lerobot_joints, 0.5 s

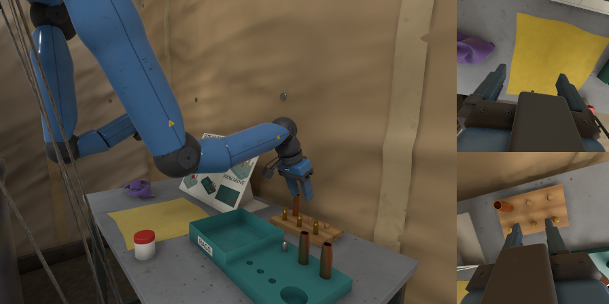R joints 1 18 85 -1 -77 2, 637 -230 132, 42 -3 -91, -6 -100 1, 44. L joints 0 -8 127 0 -114 0, 381 216 172, 9 0 -100, 0 -100 0, 94. Torso joints 773. Base. Camera -5 -685 399, 60 78 -18, 79 -61 0
{"right_j1.pos": 1.0, "right_j2.pos": 17.7, "right_j3.pos": 84.7, "right_j4.pos": -1.3, "right_j5.pos": -77.5, "right_j6.pos": 2.2, "right_grip.pos": 47, "left_j1.pos": 0.0, "left_j2.pos": -7.9, "left_j3.pos": 126.9, "left_j4.pos": -0.1, "left_j5.pos": -114.1, "left_j6.pos": 0.1, "left_grip.pos": 100, "t1.pos": 772.8, "forward.pos": 0.0, "left.pos": 0.0, "turn_left.pos": 0.0}

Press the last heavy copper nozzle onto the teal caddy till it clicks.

{"right_j1.pos": -4.3, "right_j2.pos": 30.4, "right_j3.pos": 62.7, "right_j4.pos": 0.2, "right_j5.pos": -68.1, "right_j6.pos": -0.1, "right_grip.pos": 47, "left_j1.pos": -0.1, "left_j2.pos": -8.0, "left_j3.pos": 127.0, "left_j4.pos": 0.0, "left_j5.pos": -114.1, "left_j6.pos": 0.1, "left_grip.pos": 100, "t1.pos": 772.8, "forward.pos": -0.1, "left.pos": 0.1, "turn_left.pos": 0.0}
